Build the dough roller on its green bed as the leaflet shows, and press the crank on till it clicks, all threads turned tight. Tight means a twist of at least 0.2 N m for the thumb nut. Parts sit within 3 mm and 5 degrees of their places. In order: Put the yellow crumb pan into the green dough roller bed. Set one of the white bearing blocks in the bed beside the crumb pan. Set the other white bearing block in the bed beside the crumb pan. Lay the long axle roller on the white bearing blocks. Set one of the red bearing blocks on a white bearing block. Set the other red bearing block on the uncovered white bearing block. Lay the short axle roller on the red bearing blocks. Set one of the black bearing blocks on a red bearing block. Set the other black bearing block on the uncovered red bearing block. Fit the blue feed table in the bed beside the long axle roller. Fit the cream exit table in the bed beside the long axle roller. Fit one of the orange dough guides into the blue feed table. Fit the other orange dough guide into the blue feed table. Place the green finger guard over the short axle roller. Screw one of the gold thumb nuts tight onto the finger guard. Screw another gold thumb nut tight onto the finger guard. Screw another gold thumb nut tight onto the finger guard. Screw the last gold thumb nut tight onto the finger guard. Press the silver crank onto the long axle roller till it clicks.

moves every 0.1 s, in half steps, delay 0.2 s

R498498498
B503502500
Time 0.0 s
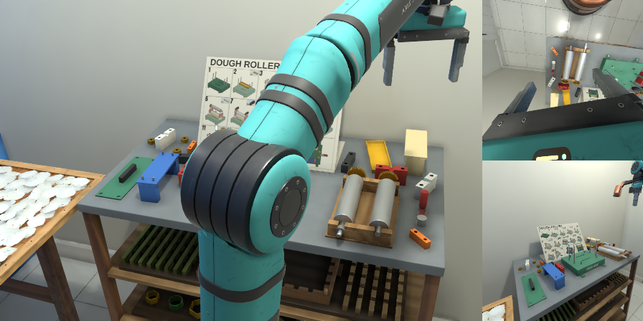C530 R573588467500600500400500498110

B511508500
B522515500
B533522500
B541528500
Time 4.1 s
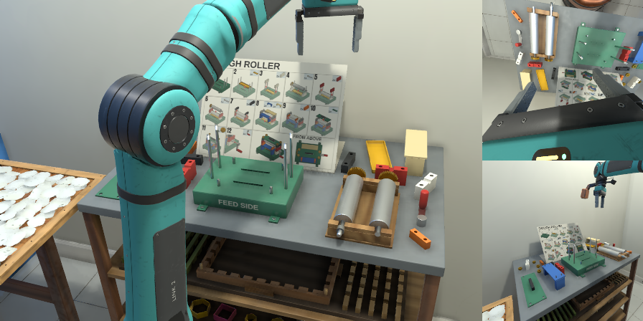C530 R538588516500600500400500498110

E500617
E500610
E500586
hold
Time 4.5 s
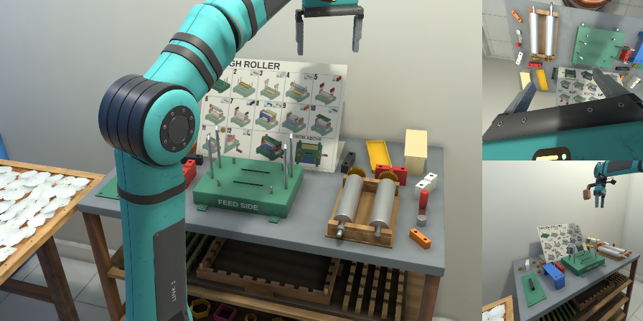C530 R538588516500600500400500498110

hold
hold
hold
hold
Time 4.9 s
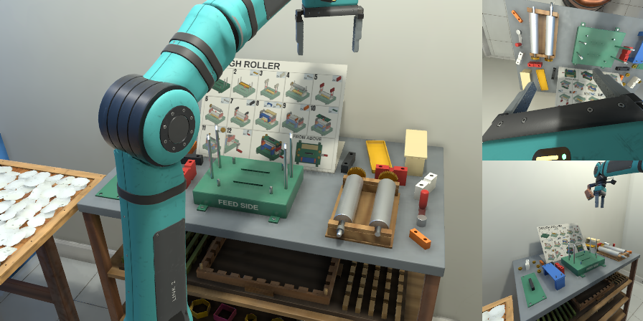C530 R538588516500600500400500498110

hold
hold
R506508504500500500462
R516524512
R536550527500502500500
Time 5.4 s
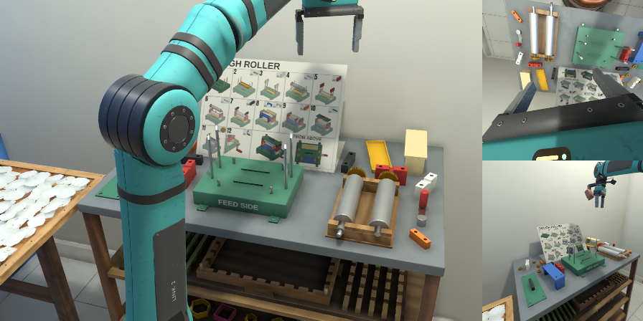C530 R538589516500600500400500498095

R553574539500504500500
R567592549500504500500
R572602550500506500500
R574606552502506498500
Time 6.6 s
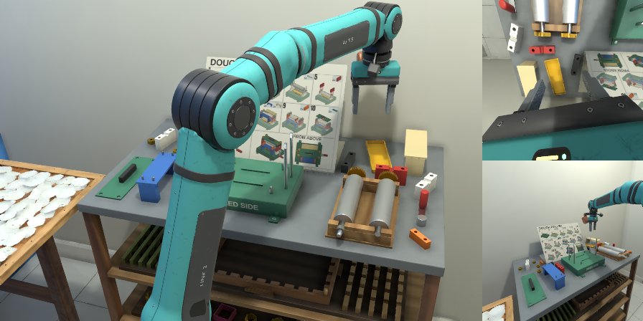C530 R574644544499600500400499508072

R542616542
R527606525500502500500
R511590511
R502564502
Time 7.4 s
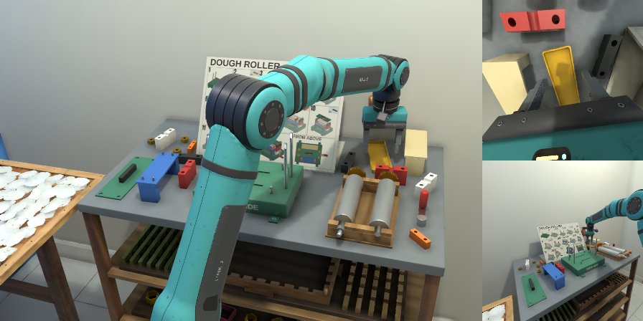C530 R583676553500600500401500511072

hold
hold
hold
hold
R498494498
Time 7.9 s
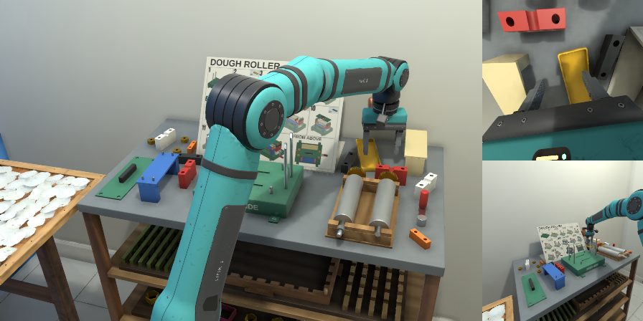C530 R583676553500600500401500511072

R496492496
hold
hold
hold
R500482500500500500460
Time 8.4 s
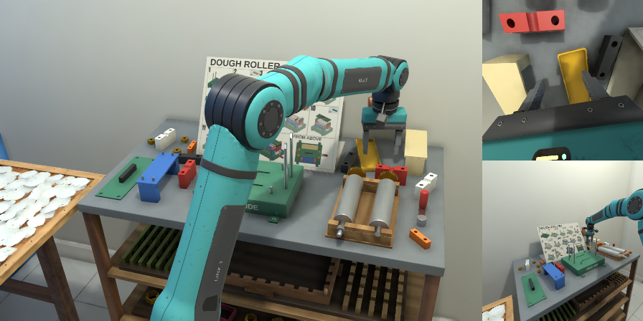C530 R583675552500600500401500511072

R502472498500500500460
R498478486500500500460
R495498476500500500470
R496514478
R497518488
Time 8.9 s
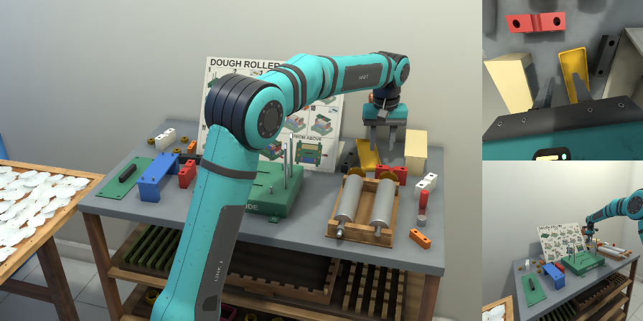C530 R583673551500600500401500511019

R500514496
hold
hold
hold
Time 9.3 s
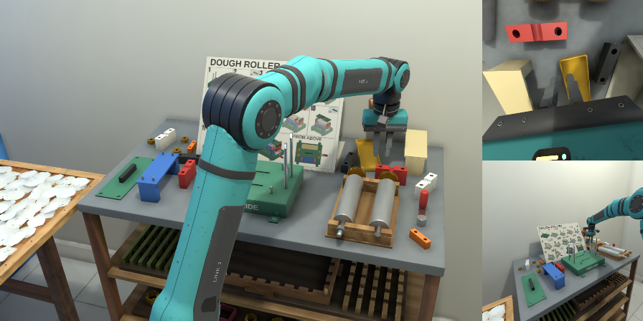C530 R583676550500600500401500511019

R498512498
R498528498
R498536498
R498528498
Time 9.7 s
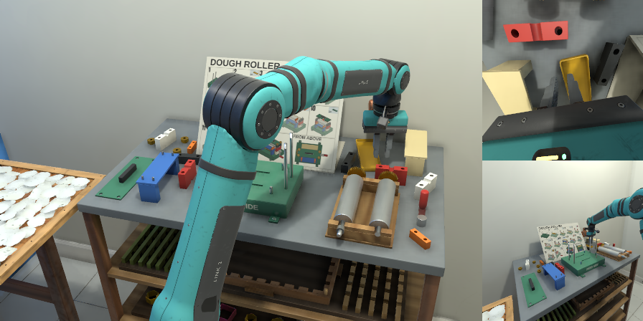C530 R583678550500600500401500511019

R498516498
hold
hold
R500496498500500500481
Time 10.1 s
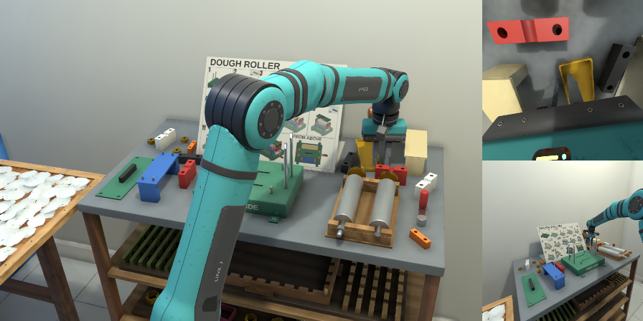C530 R583683550500600500401500511019

hold
hold
hold
hold
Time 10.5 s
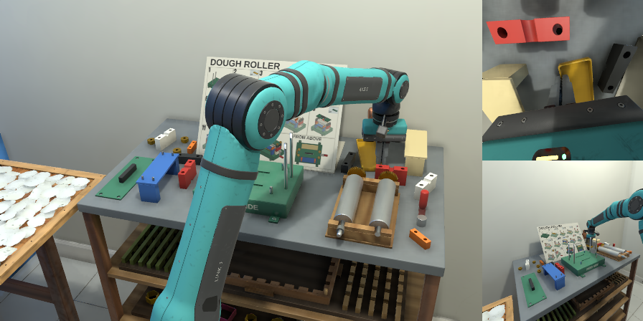C530 R583683549500600500401500511002

hold
R498480498
R498460496
R500426484
R504400467
R507384441500496500500
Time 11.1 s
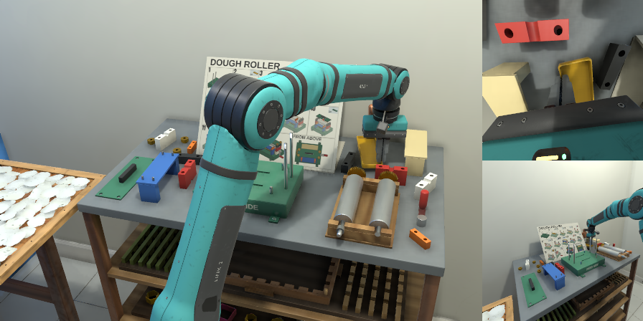C530 R583677549500600500401500511002

R505384421500490500500
R497392410500478500500
R482396409500468500500
R464402418500460500500
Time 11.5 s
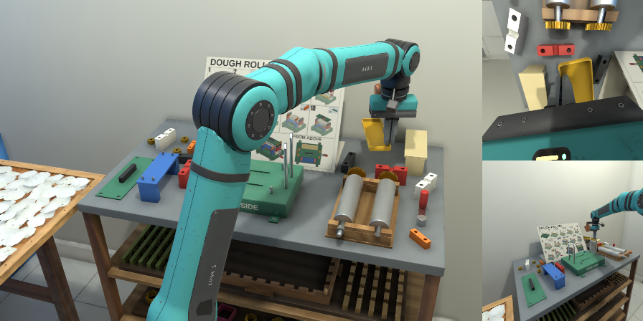C530 R584656536500600500400500505002

R445406429500456500500
R424416446500452500500
R409426464500450502500
R398436480500448502500
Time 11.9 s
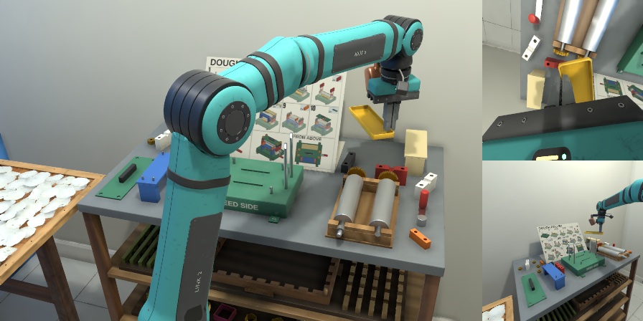C530 R575639523500600501403500477002

R393444492499446502500
R387454500500446500500
R385460506500446500500
R381468510500448500500
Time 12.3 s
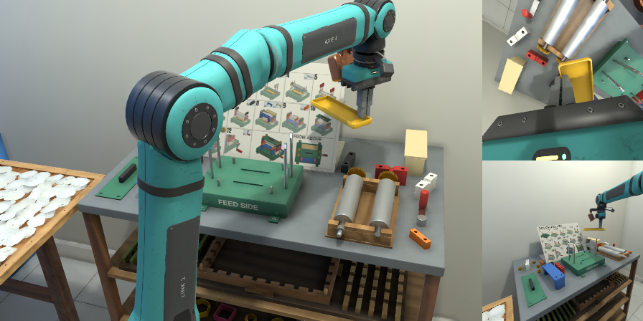C530 R556629520500600500417500445002

R381476515499448502500
R376484518500450503500
R374492518501452501500
R373504518501456502500
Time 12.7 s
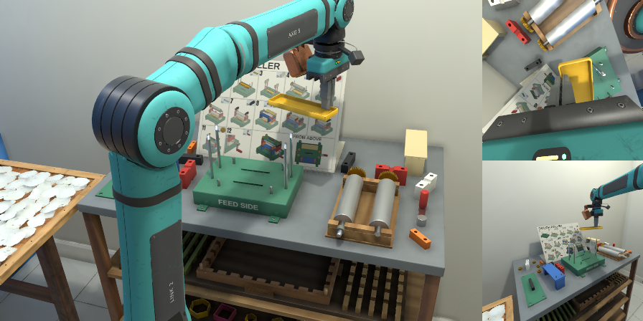C530 R534624523500600499440500420002

R379518515501460502500
R402538512501470502500
R431550508501478502500
R462550502
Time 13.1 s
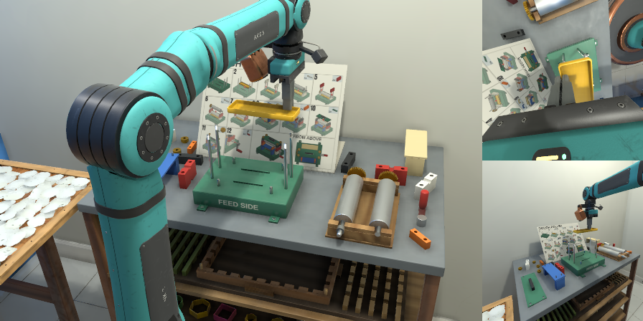C530 R511629526500600500464500407002

R483538500
R495520498
hold
hold
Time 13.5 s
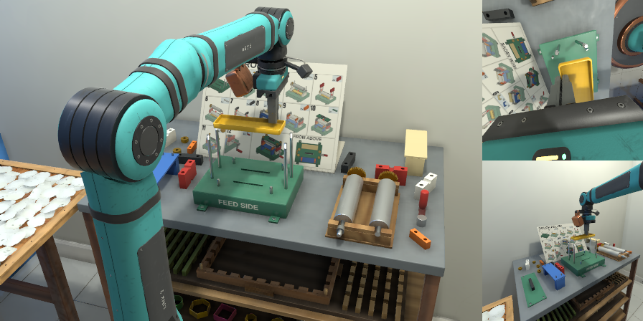C530 R507635527500600500467500406002

hold
R497512499
R497530499
R497558499
R497578499
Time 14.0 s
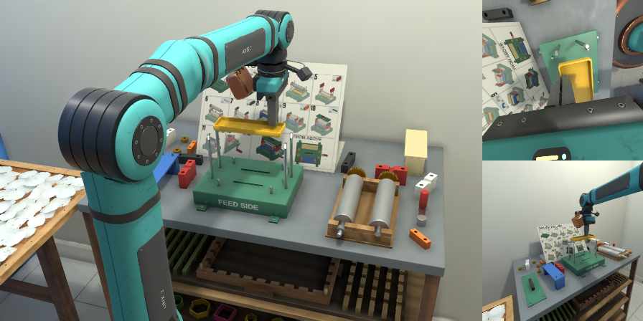C530 R507638527500600500467500406002

R497592499502500499500
R497594499
R499592498
R499586498
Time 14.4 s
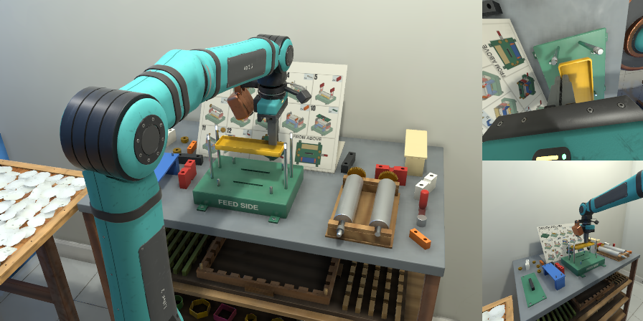C530 R507654527500600500467500406002

R499570498
R497550499
R497532497
R497520499
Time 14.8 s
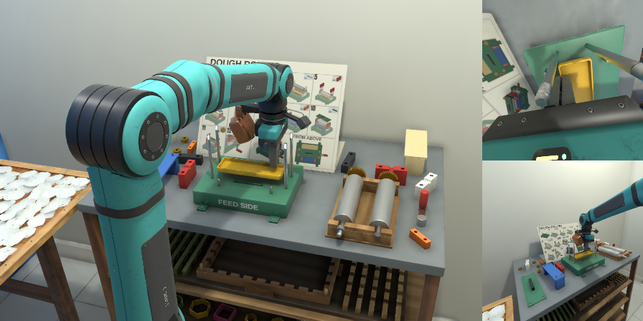C530 R507669527500600501467501406002

hold
R499502498
hold
hold
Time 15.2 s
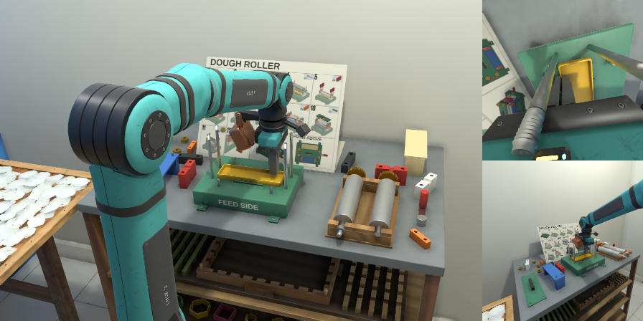C530 R507671527500600501467501406002

R499498498500500500510
R499498498500500500508
hold
hold
R497488499
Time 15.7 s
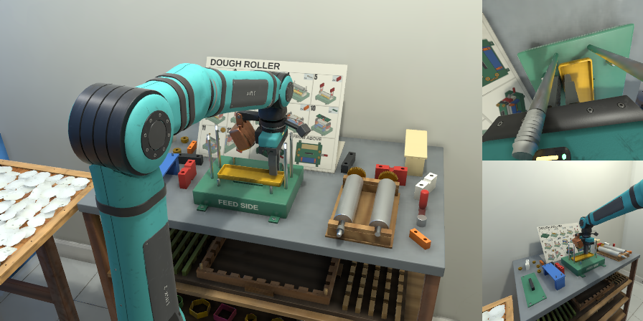C530 R507672527500600500467500406010

R497472499
R489442506
R476412517
R452402538499502498500
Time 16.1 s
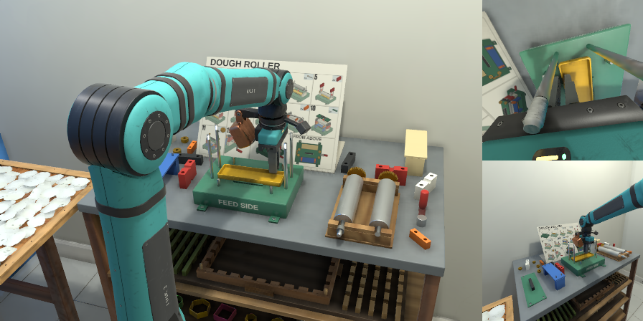C530 R507667527500600500467500406010

R424414560499502496500
R401438580497504492500
R389458588496506489500
R386472590495508485500
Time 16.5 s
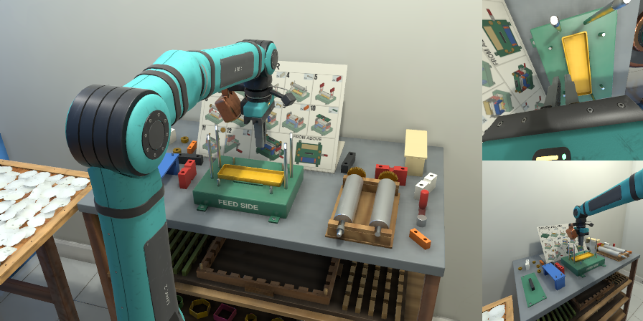C530 R495651537502600500466500406010

R385482591494508483500
R385490590493508483500
R386496590493508483500
R385500588492510482500
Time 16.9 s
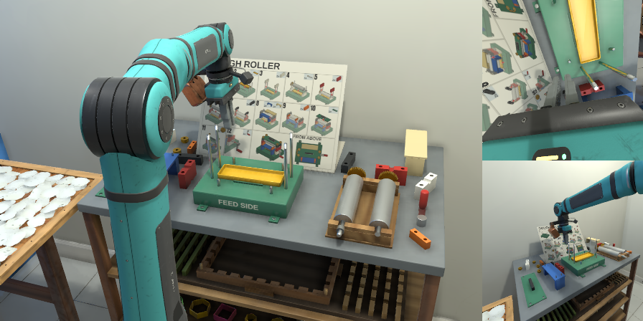C530 R474647555513599495461500408010

R386504587492510482500
R384506588492510482500
R386506586491510482500
R386510586491508482540
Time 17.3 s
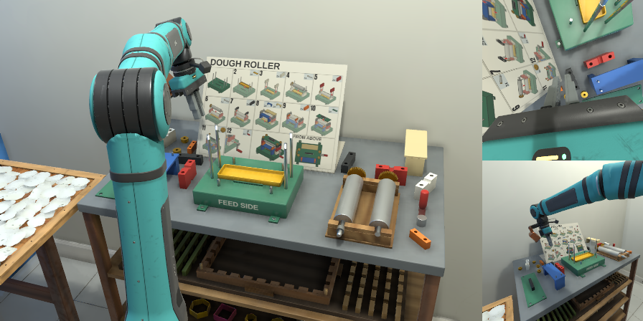C530 R449648574526596487455500411010

R387516586492508484540
R394530589492508486540
R405548589491508489540
R426568577493504492532
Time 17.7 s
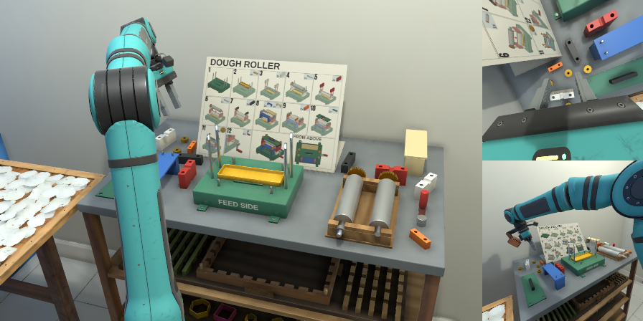C530 R429652591535592480450501414074

R454580555497502495500
R480572528
R500552507
R508528498
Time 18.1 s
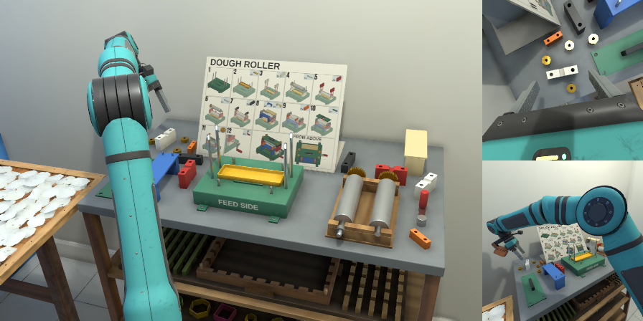C530 R420665600538590477448500414096

hold
hold
R502498499
hold
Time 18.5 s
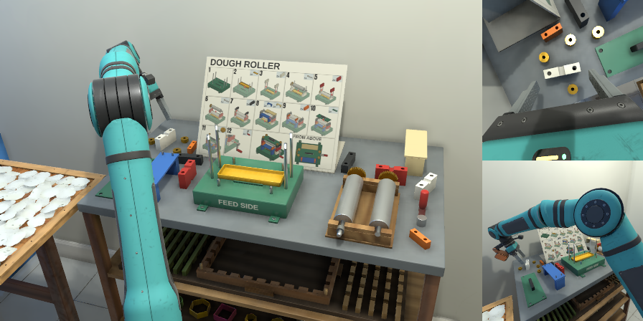C530 R421669600538590478448500414096

hold
hold
hold
R503498498
R505498497
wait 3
R509510495
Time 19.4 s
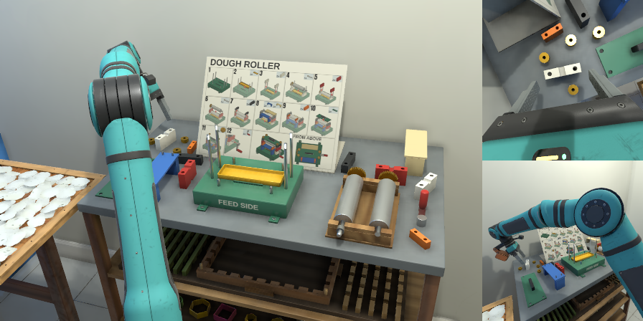C530 R421669600538590478448500414096

R515522491
R522538487
R521544485
R518538487
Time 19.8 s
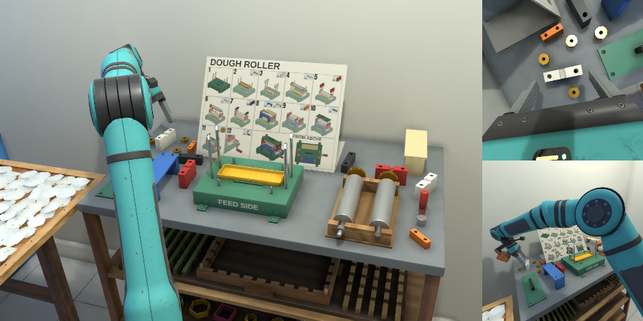C530 R424673599538590478448500414096

R513526490
hold
hold
R502498499
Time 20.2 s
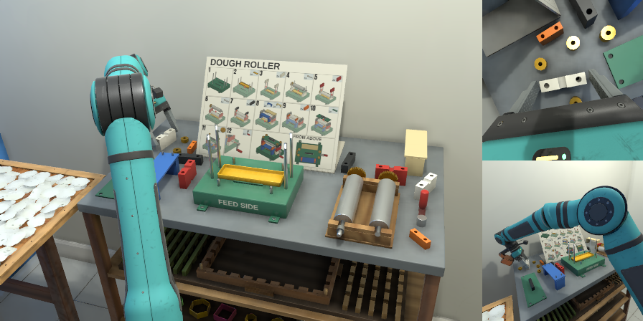C530 R426679597538590478448500414096

R502498499500500500472
hold
hold
hold
hold
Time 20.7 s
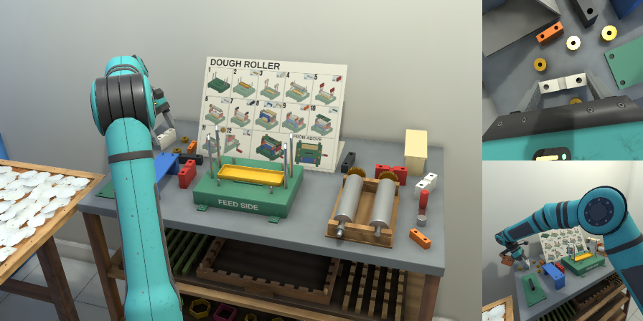C530 R426679597538590478448500414079

hold
R501482497
R502464496
R510432485500498500500
R521408469
R535392446500494500500
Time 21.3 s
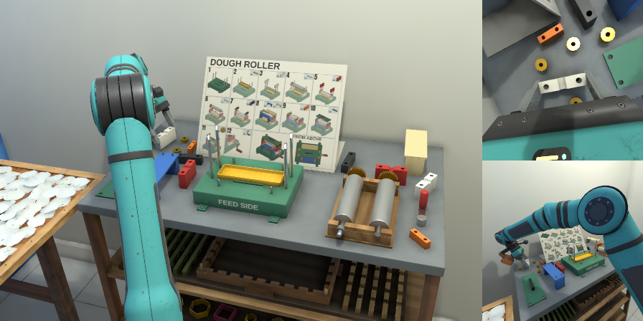C530 R427674596538590478449500414079

R548390428500492500500
R558396416500490500500
R562404410499490498500
R564410407499488498500
